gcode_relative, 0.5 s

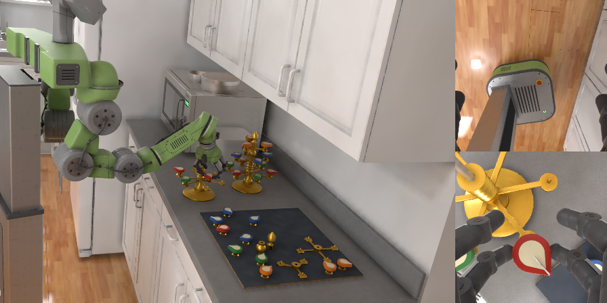R 557 -153 142, 40 28 -87, 59 -81 1, 46, tips 18 -31 147, 18 31 147, -18 24 146, -18 -24 146. L 164 533 35, 0 0 -100, 98 -21 0, 126, tips 18 74 147, 18 -74 147, -18 -74 147, -18 74 147. Base. Camera -496 -1610 893, 57 74 -35, 81 -57 13

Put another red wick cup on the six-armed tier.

T1 G91 G1 X3.0 Y8.4 Z-7.7 A0.0 B0.0 C0.0 S45.6
T2 G91 G1 X-0.1 Y0.1 Z0.0
